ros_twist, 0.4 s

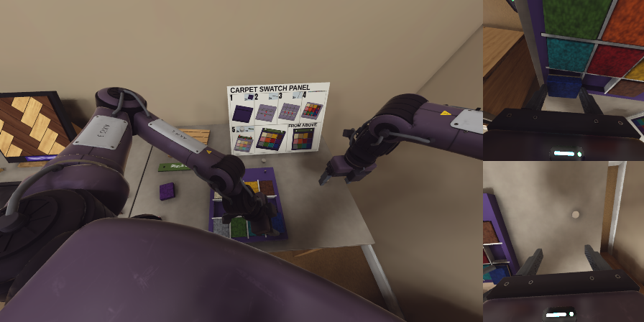R 489 -175 942, 0 0 -100, 44 -90 0, 84. L 296 -16 883, 17 -50 -85, 90 43 -7, 63. Base. Head 22 55. Camera 123 27 1436, 54 22 -82, 37 -93 0

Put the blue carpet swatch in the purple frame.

right_twist: {linear: {x: 0.000, y: 0.000, z: 0.000}, angular: {x: 0.00, y: 0.00, z: 0.00}}
right_gripper: {position: 0.084}
left_twist: {linear: {x: -0.002, y: 0.004, z: -0.010}, angular: {x: -0.01, y: -0.03, z: 0.00}}
left_gripper: {position: 0.052}
cmd_vel: {linear: {x: 0.000, y: 0.000}, angular: {z: 0.000}}
head: {pan: 0.00, tilt: 0.00}
